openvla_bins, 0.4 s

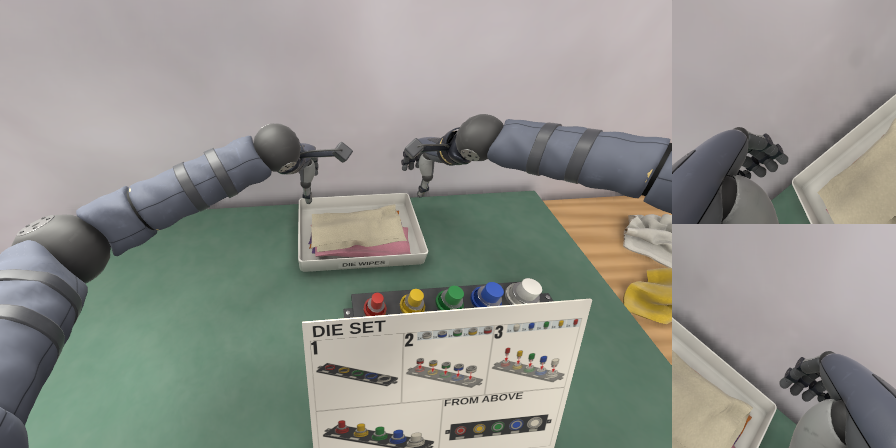R 182 -106 698, -7 59 81, -22 -80 56, 70, tips 15 4 124, 21 89 125, 4 90 126, -13 90 122, -27 91 108. L -59 -91 686, 6 58 81, -6 82 -57, 70, tips 15 -5 124, 21 -89 126, 4 -89 126, -12 -90 122, -27 -89 109. Base. Head 0 48. Camera 662, 0 -67 -74

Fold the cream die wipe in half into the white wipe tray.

143 130 93 141 128 129 227 128 122 128 127 135 128 128 134 128 128 133 128 127 133 126 115 131 91 140 127 128 226 128 134 128 128 123 128 128 123 128 128 122 128 127 121 126 128 128 128 128 128
